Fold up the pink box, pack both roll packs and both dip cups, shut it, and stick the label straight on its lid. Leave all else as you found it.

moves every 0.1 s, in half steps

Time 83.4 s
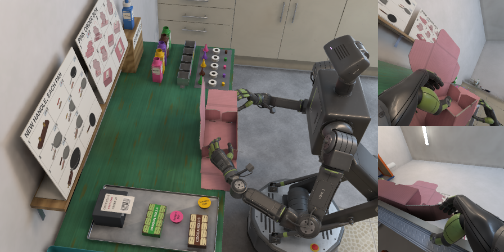C547 R569839610414517451485401491063t515508624i521586625m504586625r488586622l472589609e680846613 L547820527518518597584549475034t525472623i521423625m504423625r488421621l472420609e621830434

R493464503513472484500e485484560
R494466501515472484500e485474571
R494466501516472482500i499501500
R494466501515472481500
R493466500514472483500i499502500
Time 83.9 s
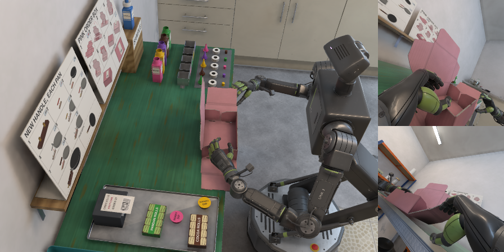C547 R568830610434537435474407473063t515508624i521585625m504587625r488586622l472589609e675838633 L547820527518518597584549475034t525472623i521423625m504423625r488421621l472420609e621830434

R489466495514470485500i500502500m500500501
R485466493516470486500m500499500
R482466488514470490500m500499500
R476468485514468493500i501503500
R475468484514468493500
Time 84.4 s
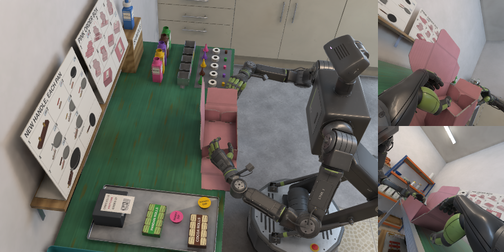C547 R565822607460553425476415453063t515508624i521585625m504586625r488586622l472589609e660828648 L547820527518518597584548475034t525472623i521423625m504423625r488421621l472420609e621830434

R474466481513468494500e420464527
R473468468510468495500e416472512
R470470454507468497500e412484493
R469476442503472499500e416494479
R470482433500476500500e429502470
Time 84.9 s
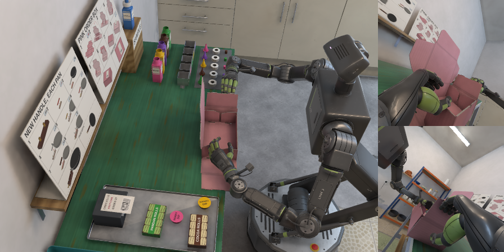C547 R558814595486560421490420441063t515508624i521586625m504586625r488586622l472589609e637822649 L547821527518518597584548475034t526472623i521423625m504423625r488421621l472420609e621830435

R477492428496486500500e451512468
R485502428494496501500i499502500
R492512435502500501500
R494518443513500499500
R494516461525500497500i500501500
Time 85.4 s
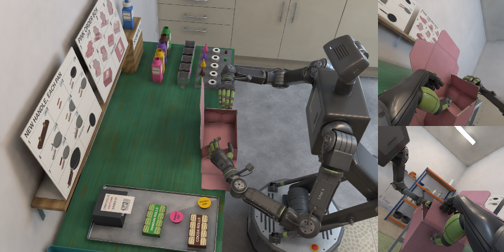C547 R555816579491563423492423437064t515508624i521588625m504585625r488586622l472589609e629825643 L547821527518518597584548475034t526472623i521423625m504423625r488421621l472420609e621830434

R495512475534500496500i500499500
R495508482537502495500m500502500
R496510483537502495500
R496510483537500495500i500499500
R495510485537500495500m500501501
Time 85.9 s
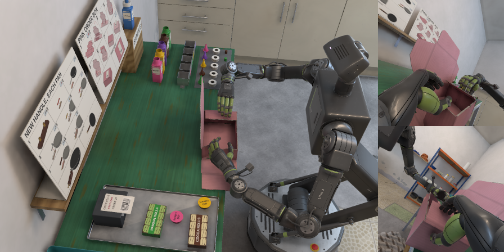C547 R554820575494585448489448415064t515508624i521587625m504586625r488586622l472589609e622817646 L547821527518518597584548475034t526472623i521423625m504423625r488421621l472420609e621830434

R497512486537500498500m500501501e471464508
R498514489537500498500
R499516490537500495500
R499516490534500496500
R500510493521500497500
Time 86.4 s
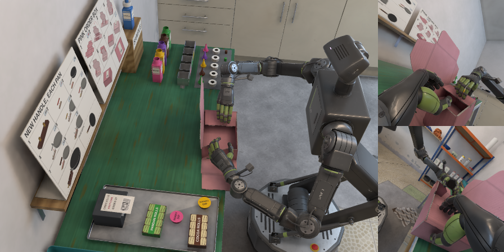C547 R554824573497597478488478403064t515508624i521587625m504587625r488586622l472589609e614809646 L547821527518518597584548475034t526472623i521423625m504423625r488421621l472420609e621830434

hold
hold
Rm500499500
hold
R497502501502498497500t500510500i500491500m500490500r500491500l500490500
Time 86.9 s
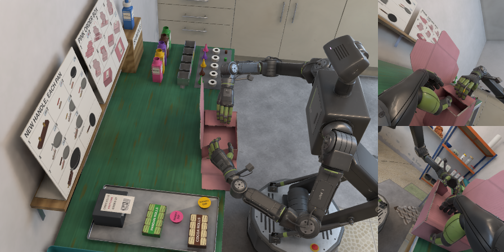C547 R554824573497598479488479403064t515508624i521586625m504587625r488586622l472589609e613808645 L547821527518518597584548475034t526472623i521423625m504423625r488421621l472420609e621830434

R498504503503494492500t500512500i500488500m500488500r500488500l500487500
R498504503501492487500t499500500i500488500m500488500r500488500l500489500
R498504503500492486500i500488500m500502500r500488500l500488500
R498506503501492487500i500487500r500488500l500488500
R500506504503490485500t500504500i500498499m500498499r500498499l500498500
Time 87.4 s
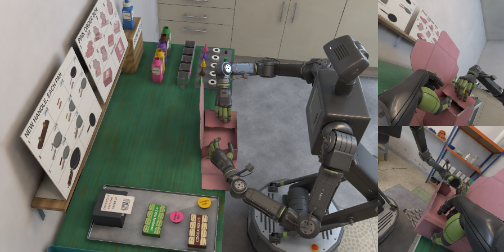C547 R554826574510597480493481402051t515509624i521568626m504583626r487570623l472567609e609807642 L547821527518518597584548475034t527472623i521423625m504423625r488421621l472420609e621830434

R500504507503490485500t501509500i500500499m500493499r500499499
R500504507503492485500
R501506506501492487500
R502506504500492486500t500506499i500496500m500495500r500499500l500496500
R503506507498492484500i500495500m500495500
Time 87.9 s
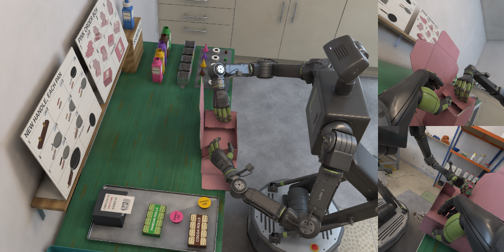C547 R555827576525595482498482402037t515520624i521569625m504574625r487572622l472570609e605806638 L547821527518518597584548475034t527472623i521423625m504423625r488421621l472420609e621830434

R505506508498492484500t500505499m500495500l500495500
R506506506499492483500t500504500i500494499m500496500r500498500l501496500
R506508506501492484500t500504500i500494499m500496500
R505508508500492486500t500504500i500494499l500497500
R503510509499492487500i500494499m500497499r500499500
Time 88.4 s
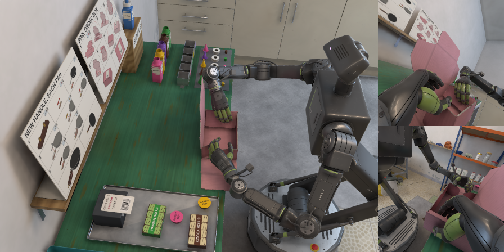C547 R557828577540590483503480402027t516525624i521566625m504568625r487570622l472564609e601806634 L547821527519518597584548475034t527472623i521423625m504423625r488421621l472420609e621830434

R503510509499490487500t500503499i500493499m500497499r500499500l500497500
R503512509499488487500t500504499i500493499m500497500r500499500
R502514511500488488500t500504499i500493499m500497500r500498500
R502514508501488491500t500505499i500492498l500499500e485490486
Rt500505499i500491498m500497499l500498500
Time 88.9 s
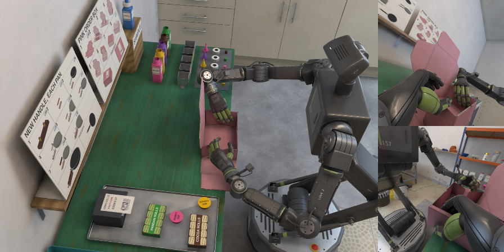C547 R557831579550586486510479403018t516531622i521564625m504564624r487568622l472562609e598804630 L547821527519518597584548475034t527472623i521423625m504423625r488421621l472420609e621830434

Rt500505499i500490498r500498500
Rt500505499i500490498m500498500
R500500500500500500500t500505499i500489497m500497500r500498499l500498500 L500500500500500500500
Rt501506499i500487497m500497500r500498499
Rt501508498i499487496m500496499l500498500
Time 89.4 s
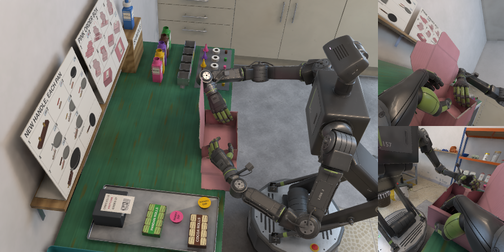C547 R557831579550585486510478403011t516535622i521562626m504561624r487565621l472559609e597804629 L547820527519518597584548475038t523476624i521423625m504423625r487422621l472420609e620829434

Rt501510497i499487496m500496499l500498500
Rt501511496i499486496l500498500
R502504504500498500500t501512496i500485496m500497499l500498500 L503514502501500503500
R506510506501494498500t501514495m501496499r500499500 L504526500501500506500
R507512507t501514495i499483495e496494502 L506532502
R507512507503496499500t501514495i499482494m500495499
